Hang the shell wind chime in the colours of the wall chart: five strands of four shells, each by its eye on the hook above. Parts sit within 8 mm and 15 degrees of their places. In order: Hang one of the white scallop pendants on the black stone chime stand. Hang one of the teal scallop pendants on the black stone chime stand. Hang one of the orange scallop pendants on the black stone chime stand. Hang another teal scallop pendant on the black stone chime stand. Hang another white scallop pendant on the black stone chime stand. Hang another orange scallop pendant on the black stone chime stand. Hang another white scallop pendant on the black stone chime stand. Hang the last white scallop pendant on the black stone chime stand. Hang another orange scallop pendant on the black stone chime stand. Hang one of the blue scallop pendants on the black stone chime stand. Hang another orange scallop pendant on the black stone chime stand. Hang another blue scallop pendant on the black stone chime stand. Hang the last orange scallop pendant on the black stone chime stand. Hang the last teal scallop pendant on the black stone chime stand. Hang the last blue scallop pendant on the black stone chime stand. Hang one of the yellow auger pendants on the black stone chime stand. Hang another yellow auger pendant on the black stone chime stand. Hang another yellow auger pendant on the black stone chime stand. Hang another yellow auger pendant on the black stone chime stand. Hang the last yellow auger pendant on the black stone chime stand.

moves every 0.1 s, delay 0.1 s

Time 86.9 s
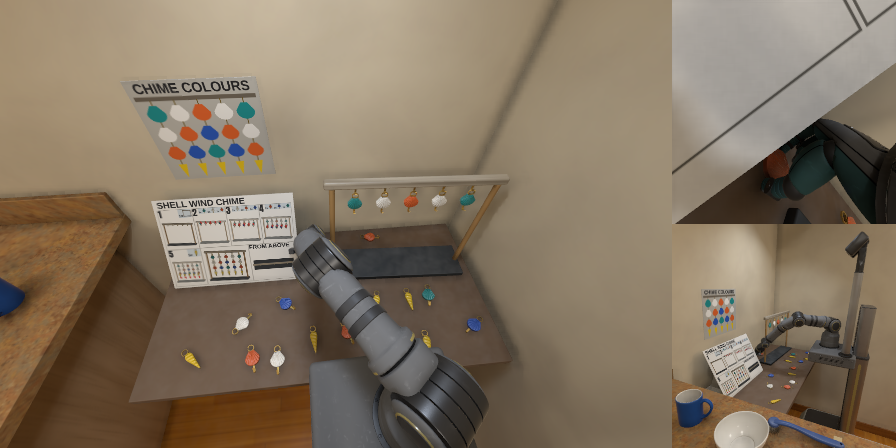C549 R483706401510599501491500600027t513512604i512568605m505536560e495608316 E493549

Ri501505499
R501499500m500500501
R501495500i500502500
R500490500i500498500
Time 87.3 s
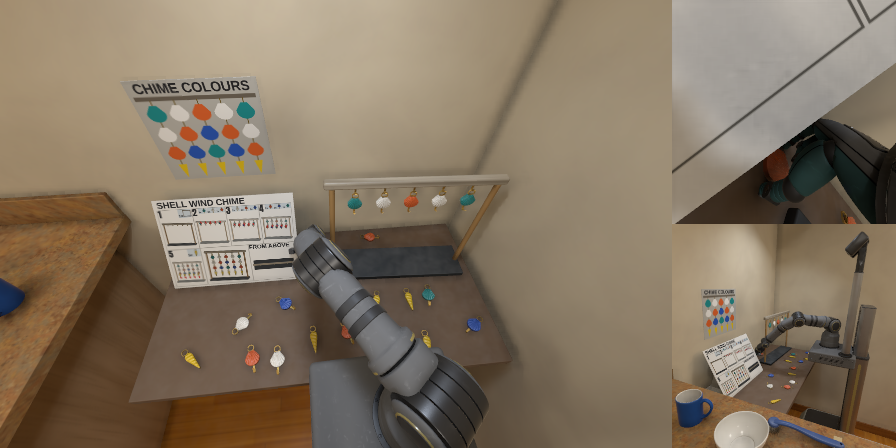C549 R483706401510599501491500600035t512508604i513575605m505536562e495608316 E493549

R500483500i499496500
R500479500
R500476500
R499478500
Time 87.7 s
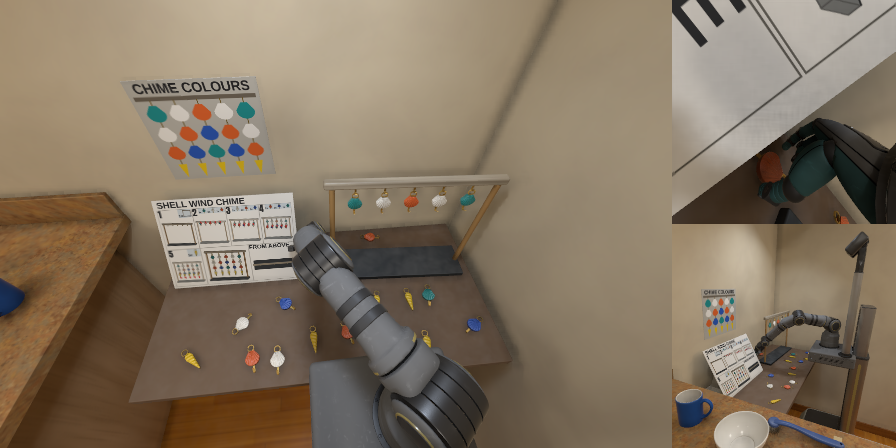C549 R483702400510599501491500600033t513508604i512572605m505536562e495604315 E493549

R500483500
R500489500
hold
hold
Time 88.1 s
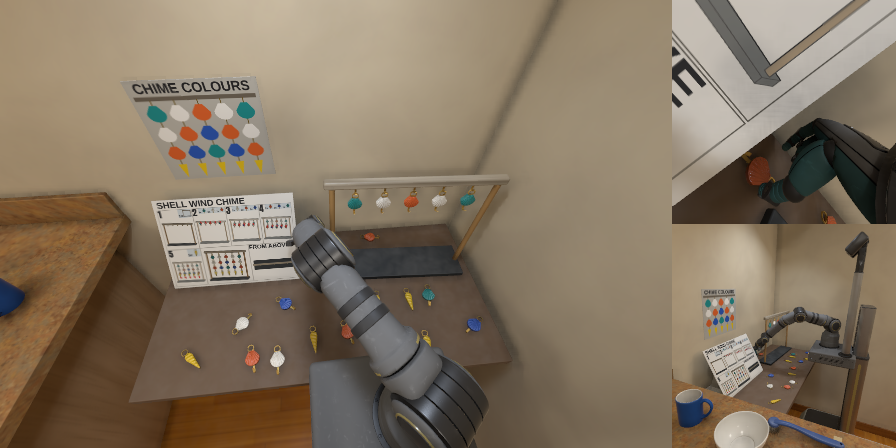C549 R483696401510599501491500600033t513508604i512572605m505536562e496600314 E493549

hold
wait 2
R501508501500501500500
R501517502501502500500
R502524502
